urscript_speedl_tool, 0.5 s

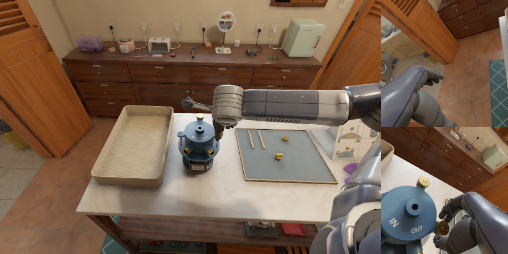R 101 437 416, 1 100 0, 27 0 96, 31, tips 15 24 125, 24 70 125, 6 70 125, -10 40 66, -22 39 59. L -492 333 180, 0 100 0, 53 0 -85, 96, tips 15 12 123, 21 -106 124, 4 -106 125, -13 -107 122, -28 -104 102. Base. Head -12 45. Camera 640, 1 70 71, 100 -1 0

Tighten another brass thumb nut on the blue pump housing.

speedl(in_tool([-0.001, 0.000, 0.002, 0.00, 0.00, -1.66]), a=5) # right
rq_move(174) # right
set_thumb([0.000, 0.000, 0.000]) # right
set_index([0.000, 0.000, 0.000]) # right
set_middle([0.000, 0.000, 0.000]) # right
set_ring([0.000, 0.000, 0.000]) # right
set_little([0.000, 0.000, 0.000]) # right
speedl(in_tool([0.002, 0.000, -0.001, 0.00, 0.00, 0.00]), a=5) # left
rq_move(0) # left
set_thumb([0.000, 0.000, 0.000]) # left
set_index([0.000, 0.000, 0.000]) # left
set_middle([0.000, 0.000, 0.000]) # left
set_ring([0.000, 0.000, 0.000]) # left
set_little([0.000, 0.000, 0.000]) # left
set_base([0.000, 0.000, -0.002])
set_head([0.00, 0.00])
